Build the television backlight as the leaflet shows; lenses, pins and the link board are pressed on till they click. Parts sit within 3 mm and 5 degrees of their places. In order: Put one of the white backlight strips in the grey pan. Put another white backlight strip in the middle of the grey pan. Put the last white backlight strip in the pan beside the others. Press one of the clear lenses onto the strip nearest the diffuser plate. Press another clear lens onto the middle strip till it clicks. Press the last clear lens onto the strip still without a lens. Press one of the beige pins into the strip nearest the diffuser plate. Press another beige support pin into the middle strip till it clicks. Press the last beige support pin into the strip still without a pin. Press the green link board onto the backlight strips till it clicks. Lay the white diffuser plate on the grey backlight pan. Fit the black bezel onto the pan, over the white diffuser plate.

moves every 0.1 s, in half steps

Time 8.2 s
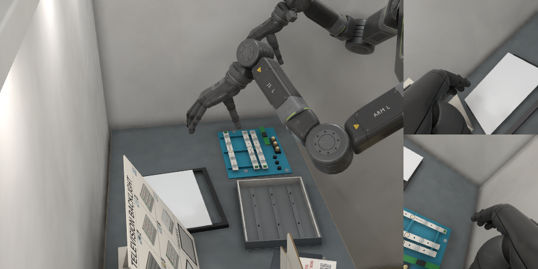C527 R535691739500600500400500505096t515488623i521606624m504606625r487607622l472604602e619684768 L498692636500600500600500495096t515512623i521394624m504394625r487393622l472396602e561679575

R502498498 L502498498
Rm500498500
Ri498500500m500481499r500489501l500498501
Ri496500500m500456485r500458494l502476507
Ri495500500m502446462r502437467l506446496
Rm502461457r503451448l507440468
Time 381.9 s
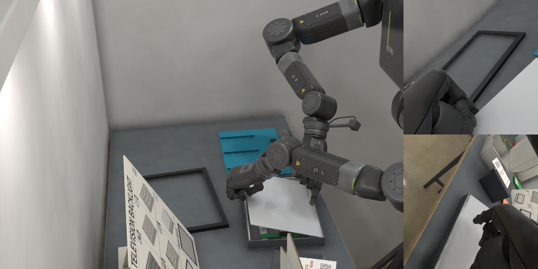C527 R558738627475597499498499400071t515487623i515604624m506543574r490541566l478539560e550667724 L514741626496598520595510470000t521456580i518454624m506457574r490460566l478461560e601696560

R502496502
hold
hold
hold
L500486500
L500474498
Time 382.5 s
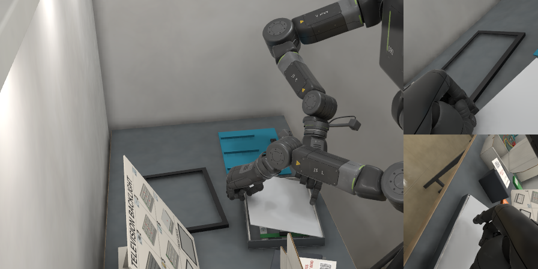C527 R559738627475597499498499400071t515487623i515604624m506543574r490541566l478539560e550667724 L514741626496598520595510470000t521456580i518453624m506457574r490460566l478461560e601696560

L501466492
L507470488
L515478483
L523486482
L527494482
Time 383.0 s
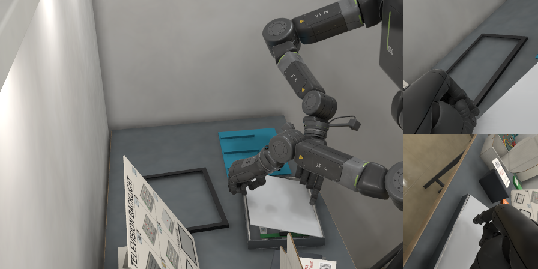C527 R558738627475597499498499400071t515487623i515604624m506543574r490541566l478539560e550667724 L516735622496598520595510470000t521456580i518453624m506457574r490460566l478461560e602694556

L527498482
L523504488
L517508491
L508506497
hold
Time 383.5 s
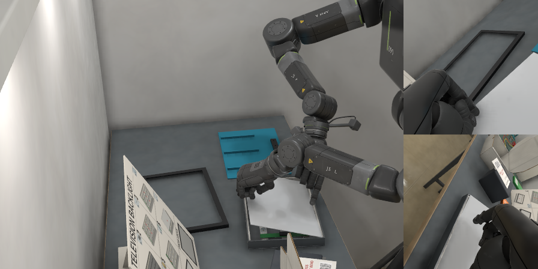C527 R559738627475597499498499400071t515487623i515604624m506543574r490541566l478539560e550667724 L520736619496598520595510470000t521456580i518453624m506457574r490460566l478461560e607693553

hold
L502498502
hold
L502500504
L500504504
L500510506
L498510504
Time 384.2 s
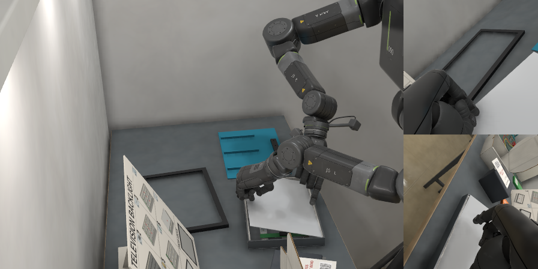C527 R558738627475597499498499400071t515487623i515604624m506543574r490541566l478539560e550667724 L520738619496598520595510470000t521456580i518453624m506457574r490460566l478461560e607694553

L498510502
L498510502
L498510502
L498510504
L498510502
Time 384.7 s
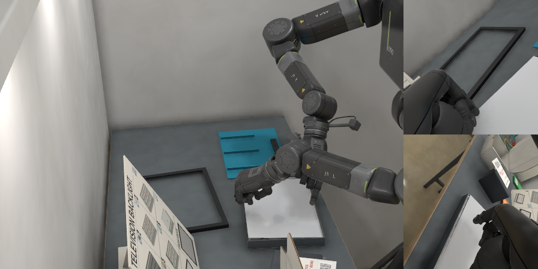C527 R558738627475597499498499400071t515487623i515604624m506543574r490541566l478539560e550667724 L519741619496598520595510470000t521456580i518453624m506457574r490460566l478461560e606694554

L500510502
L500510502
L500510502
L500510502
L500510502
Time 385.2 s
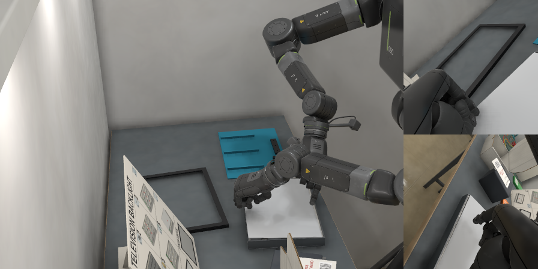C527 R558738627475597499498499400071t515487623i515604624m506543574r490541566l478539560e550667724 L518744619496598520595510470000t521456580i518453624m506457574r490460566l478461560e606695555

L500510502
L500510502
hold
hold
hold
L506492500i499499500
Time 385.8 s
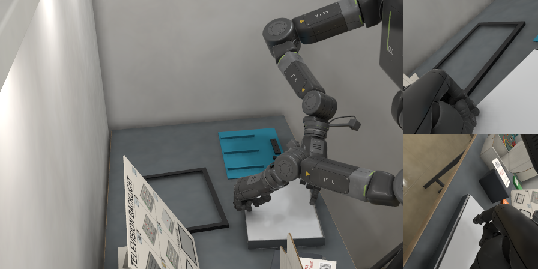C527 R559738627475597499498499400071t515487623i515604624m506543574r490541566l478539560e550667724 L518746619496598520595510470000t521456580i518453624m506457574r490460566l478461560e606696556

L514488499
L526488500
L534494501
L532502502i500498501
L522506502
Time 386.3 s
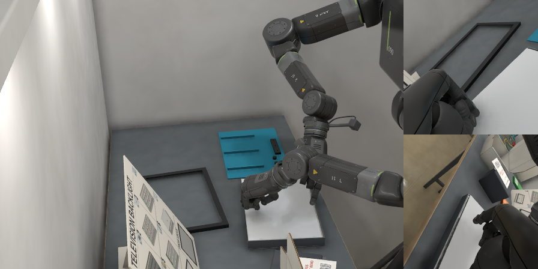C527 R559738627475597499498499400071t515487623i515604624m506543574r490541566l478539560e550667724 L524745619496598520595510470000t521456580i517454624m506457574r490460566l478461560e610696554

L510508503
L504508502
L496504502
L492502501
L484502501
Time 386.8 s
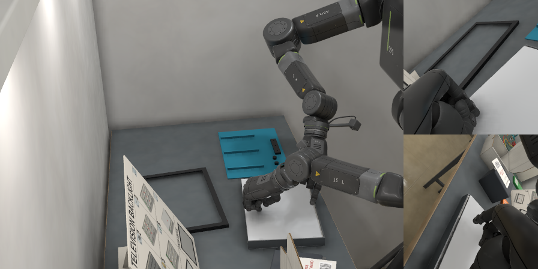C527 R559738627475597499498499400071t515487623i515604624m506543574r490541566l478539560e550667724 L524746619496598520595510470000t521456580i518454624m506457574r490460566l478461560e611696554

L478502502500500500500i499497501
L476502502
L476502502i499496501
L478502500
L480502501i499496501
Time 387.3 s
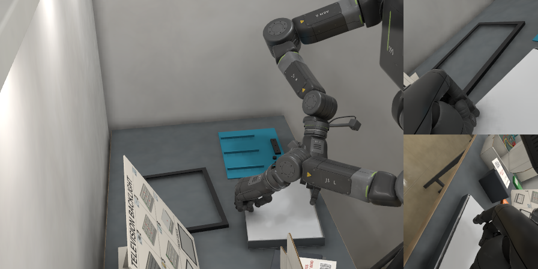C527 R559738627475597499498499400071t515487623i515604624m506543574r490541566l478539560e550667724 L518746619496598520595510470000t521456580i518455624m506457574r490460566l478461560e607696556

L488500501
hold
hold
Li499495502
Li499494502
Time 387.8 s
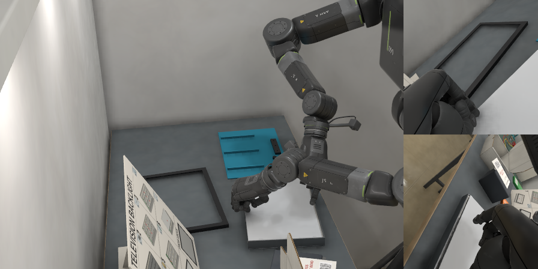C527 R559738627475597499498499400071t515487623i515604624m506543574r490541566l478539560e550667724 L517746619496598520595510470000t521456580i518454624m506457574r490460566l478461560e606696556

L502504502
L502506502i498494502
L502510502
L504512504i498494502
L506514504i498493502
L508514507
L509514509
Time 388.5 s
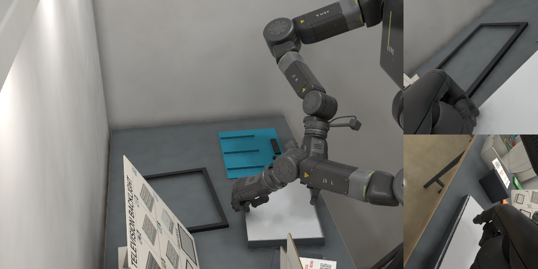C527 R559738627475597499498499400071t515487623i515604624m506543574r490541566l478539560e550667724 L517746619495598520595511470000t521456580i517453624m506457574r490460566l478461560e606696557

L509514511
L511516511i498493502
L511516511
hold
L510518507i499497501
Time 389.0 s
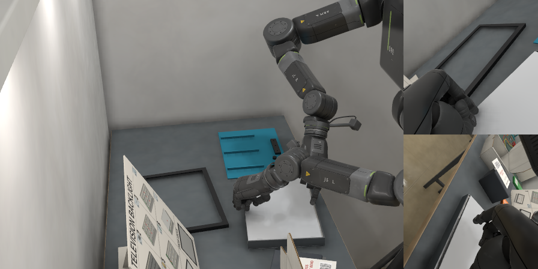C527 R559738627475597499498499400071t515487623i515604624m506543574r490541566l478539560e550667724 L518746620494598520595512470000t521456580i517449626m506457574r490460566l478461560e607697557

L510518505
hold
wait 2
Li499499500
hold
hold
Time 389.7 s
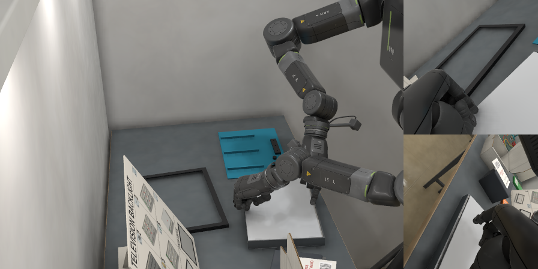C527 R559738627475597499498499400071t515487623i515604624m506543574r490541566l478539560e550667724 L518746621494598520595512470000t521456580i516448626m506457574r490460566l478461560e607697557

L510516505i500501500
hold
L512514507
L511514509i500503499
L511514509i501504499
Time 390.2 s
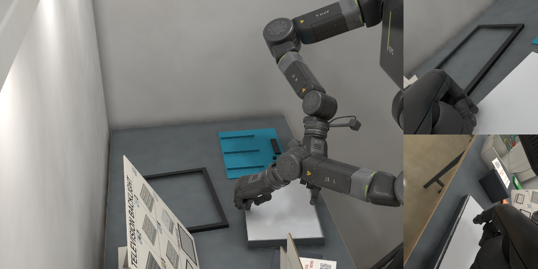C527 R559738627475597499498499400071t515487623i515604624m506543574r490541566l478539560e550667724 L519746621494598520595512470000t521456580i517448626m506457574r490460566l478461560e607697557

L511514509i501504499
L512514507i500504499
L512514507i501505498
Li501505498
L510514505
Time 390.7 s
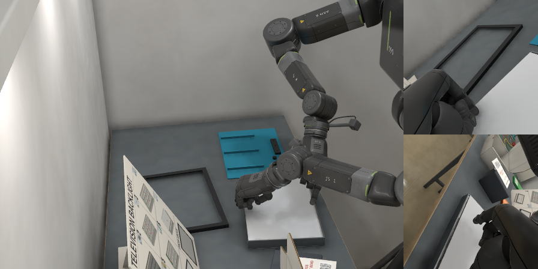C527 R559738627475597499498499400071t515487623i515604624m506543574r490541566l478539560e550667724 L519746622494598520595512470000t521456580i517451625m506457574r490460566l478461560e607698557

Li500502499
Li500501500
hold
L506508502i500502499
L500496502i500503499
L490488503
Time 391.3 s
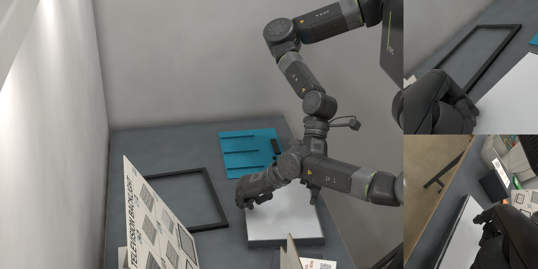C527 R559738627475597499498499400071t515487623i515604624m506543574r490541566l478539560e550667724 L520746622495598520595511470000t521456580i517453624m506457574r490460566l478461560e607698557

L479484509i500502499
L471486514i500498501
L469494518i500499501
L473500514
L483506509i499498501
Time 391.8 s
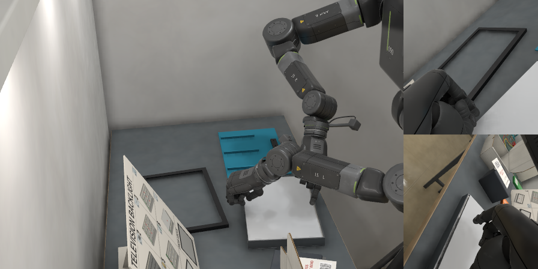C527 R558738627475597499498499400071t515487623i515604624m506543574r490541566l478539560e550667724 L513744624496598520595510470000t521456580i518454624m506457574r490460566l478461560e601697561

L494506506
hold
L500500502
hold
hold
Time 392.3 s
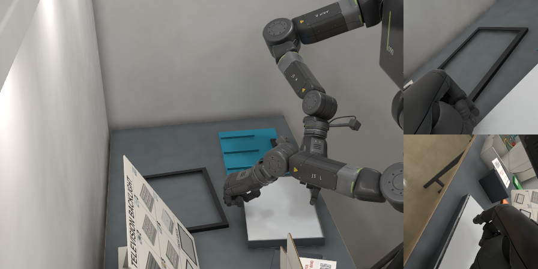C527 R559738627475597499498499400071t515487623i515604624m506543574r490541566l478539560e550667724 L512745625496598520595510470000t521456580i517453624m506457574r490460566l478461560e601698562

L504500502
L504502502
L508502503
L510500503
L510500503
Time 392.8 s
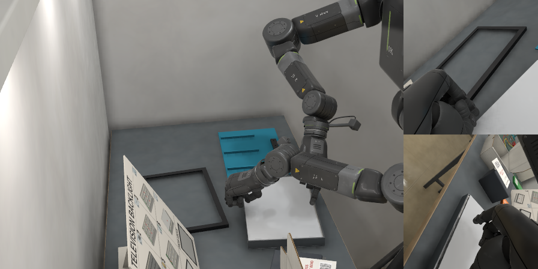C527 R559738627475597499498499400071t515487623i515604624m506543574r490541566l478539560e550667724 L513746625496598520595510470000t521456580i517453624m506457574r490460566l478461560e602698562

L510498501
L508498501
L508496501
L508498503
hold
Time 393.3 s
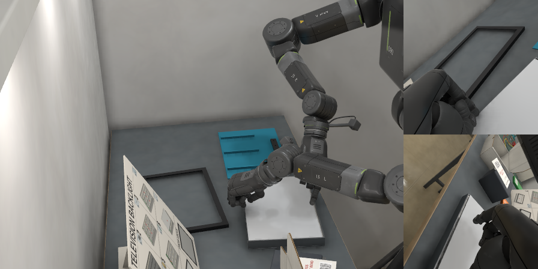C527 R559738627475597499498499400071t515487623i515604624m506543574r490541566l478539560e550667724 L515746625496598520595510470000t521456580i517453624m506457574r490460566l478461560e603698561

L506498502
hold
hold
hold
L509484487
L520472469
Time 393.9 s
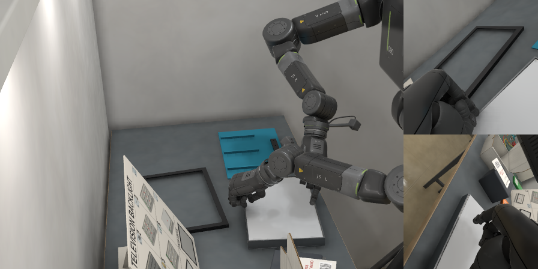C527 R558738627475597499498499400071t515487623i515604624m506543574r490541566l478539560e550667724 L515746625496598520595510470000t521456580i517453624m506457574r490460566l478461560e603698560

L532474442
L540488425e543462437
L540496415
L543496413
L543498413
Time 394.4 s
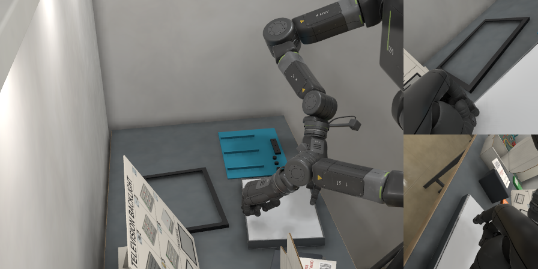C527 R559738627475597499498499400071t515487623i515604624m506543574r490541566l478539560e550667724 L524743607496598520595510470000t521456580i517453624m506457574r490460566l478461560e614689546

L542496415
L540498421
L537500429
L530508446
L527518466
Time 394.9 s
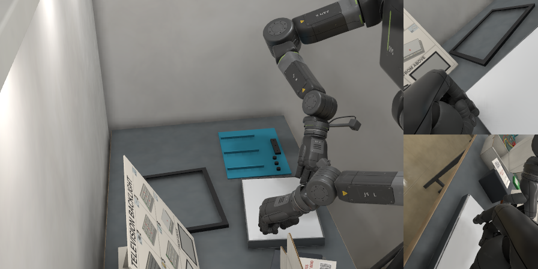C527 R559738627475597499498499400071t515487623i515604624m506543574r490541566l478539560e550667724 L533743588496598520595511470000t521456580i517453624m506457574r490460566l478461560e625678536

L517516485
L508508497
hold
hold
hold
L500502502
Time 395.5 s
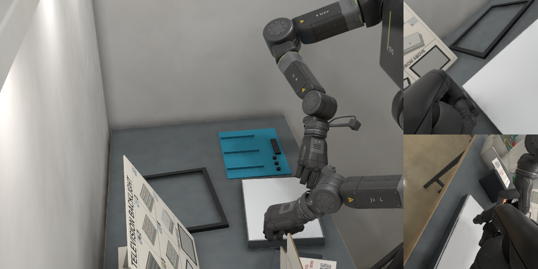C527 R559738627475597499498499400071t515487623i515604624m506543574r490541566l478539560e550667724 L535745586496598520595510470000t521456580i517453624m506457574r490460566l478461560e626677535

L500504504
L500504506
L499500510
L501498510
L501496512
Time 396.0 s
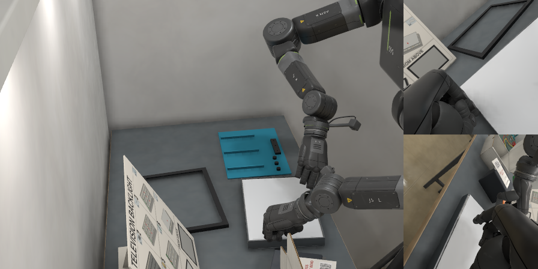C527 R559738627475597499498499400071t515487623i515604624m506543574r490541566l478539560e550667724 L535746587496598520595510470000t521456580i517453624m506457574r490460566l478461560e626679536

L501498510
L501498510
hold
L502498506
Li500498501
